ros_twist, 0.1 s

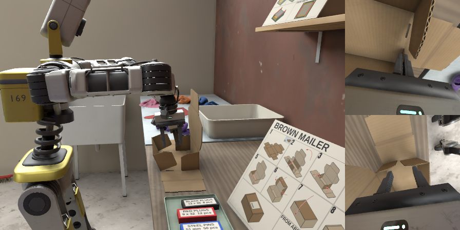R 438 -31 124, 10 -1 -99, -99 13 -10, 52. L 508 187 40, 22 -3 -98, 11 99 0, 3. Base. Camera 227 -1051 484, 20 95 -23, 98 -20 0

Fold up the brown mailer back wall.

right_twist: {linear: {x: 0.002, y: -0.004, z: -0.041}, angular: {x: 0.01, y: 0.00, z: 0.05}}
right_gripper: {position: 0.052}
left_twist: {linear: {x: -0.003, y: -0.001, z: 0.000}, angular: {x: 0.00, y: 0.01, z: -0.03}}
left_gripper: {position: 0.000}
cmd_vel: {linear: {x: 0.000, y: 0.000}, angular: {z: 0.00}}
